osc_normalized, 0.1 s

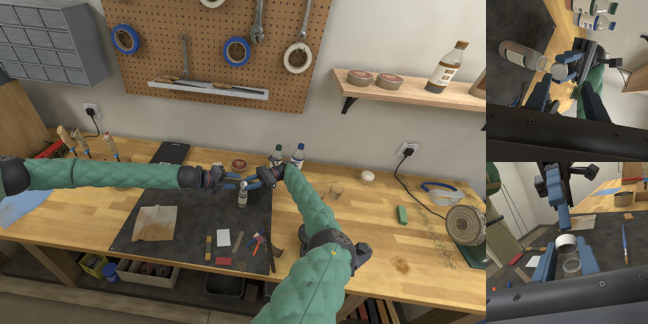R 862 -274 133, -50 86 -10, 86 50 -1, 30. L 837 -229 169, 46 -79 -41, 21 -36 91, 46. Camera 181 -298 850, 75 5 -66, 12 -99 7

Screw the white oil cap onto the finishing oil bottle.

[0.000, 0.000, 0.000, 0.000, 0.000, 0.000, 0.53, 0.000, 0.000, 0.000, 0.000, 0.000, 0.000, 0.17]
